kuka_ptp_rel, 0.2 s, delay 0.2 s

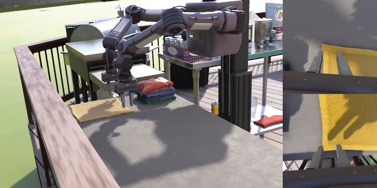R joints 101 36 -126 84 -62 12 48, 539 -244 842, 0 0 -100, 100 0 0, 29. L joints 98 -2 -125 66 -60 21 72, 543 -8 842, 0 0 -100, 100 0 0, 30. Torso joints 716. Base. Camera 1048 1452 1375, -35 -89 -30, -92 39 -7

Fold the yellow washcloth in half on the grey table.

R: PTP_REL {A1 -0.60, A2 -0.11, A3 -0.06, A4 -0.35, A5 0.41, A6 -0.26, A7 -0.12}
L: PTP_REL {A1 -0.56, A2 -0.19, A3 -0.17, A4 -0.39, A5 0.26, A6 -0.26, A7 -0.06}
